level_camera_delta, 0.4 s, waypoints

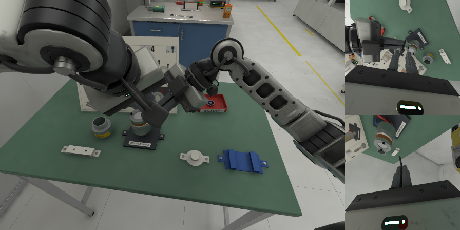R -38 298 290, -72 69 -13, 48 35 -80, 3. L -56 229 250, 15 87 48, -86 35 -36, 18. Base. Head -12 47. Camera 500, 0 73 68, 100 0 0

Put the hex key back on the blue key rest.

R528509495516478499497 L477501506496473486538 B500500500
